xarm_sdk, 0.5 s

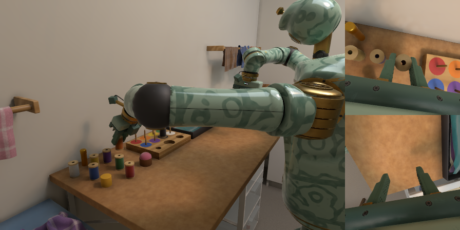R 387 -205 1002, 14 0 -99, 99 -1 14, 55. L 677 264 930, 58 -1 -81, -2 -100 0, 28. Base. Camera 48 774 1238, 58 -77 -26, -80 -60 -1
right.set_servo_cartesian([387.2, -204.9, 1002.4, 172.0, -0.3, 89.6])
right.set_gripper_position(426)
left.set_servo_cartesian([676.9, 264.5, 930.2, -179.8, -35.6, -1.5])
left.set_gripper_position(214)
base.move(0.0, 0.0, 0.0)

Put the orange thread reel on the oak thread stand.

right.set_servo_cartesian([387.2, -205.0, 1002.4, 171.9, -0.3, 89.6])
left.set_servo_cartesian([679.6, 226.1, 982.6, -179.8, -35.8, -1.0])
left.set_gripper_position(0)
base.move(0.0, 0.1, 0.0)
